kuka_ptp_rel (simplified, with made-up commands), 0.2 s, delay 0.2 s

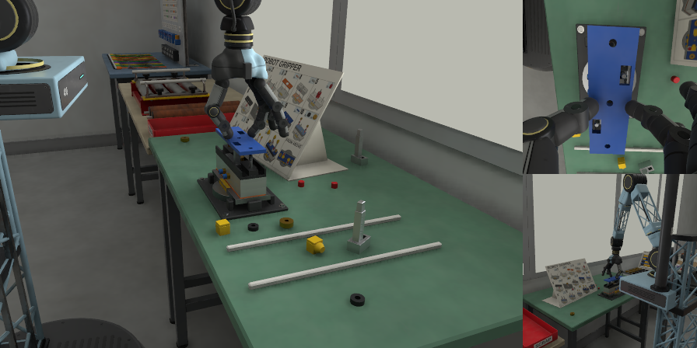R joints -7 25 -19 131 19 27 -35, 528 -76 161, 0 1 -100, 99 14 0, 33, tips 0 -26 175, 30 95 176, 0 30 178, -30 95 176. Torso joints 605. Base. Camera 371 -1009 423, 20 91 -36, 98 -21 1

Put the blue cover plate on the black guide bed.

PTP_REL {A1 -0.01, A2 0.17, A3 0.08, A4 -0.08, A5 0.05, A6 -0.05, A7 0.05}
GRIP(18.1)
